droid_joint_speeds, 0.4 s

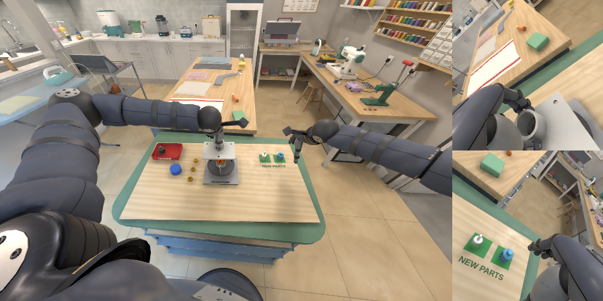R joints 91 24 -105 79 -117 50 -126, 671 -72 167, 0 0 -100, 97 24 0, 96, tips 15 -12 123, 21 106 124, 4 106 125, -13 107 122, -28 104 102. L joints 98 52 -105 115 52 -78 92, 548 236 208, 0 0 -100, -93 -37 0, 37, tips 15 -21 124, 24 -73 126, 6 -73 126, -10 -41 57, -22 -41 51. Torso joints 796. Base. Head 22 46. Camera 126 30 649, 65 26 -72, 38 -93 0

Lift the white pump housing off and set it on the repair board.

[-0.02, 0.00, -0.01, -0.01, -0.02, -0.02, 0.01, 0.00, 0.000, 0.000, 0.000, 0.000, 0.000, 0.000, 0.000, 0.000, 0.000, 0.000, 0.000, 0.000, 0.000, 0.000, 0.000, 0.01, 0.57, -0.11, 0.40, -0.16, 0.10, -0.11, 0.77, 0.001, -0.011, -0.004, -0.001, 0.006, -0.001, 0.001, 0.004, -0.001, -0.002, -0.002, -0.002, 0.000, 0.000, 0.000, 0.013, 0.000, 0.000, 0.000, 0.00, 0.00]
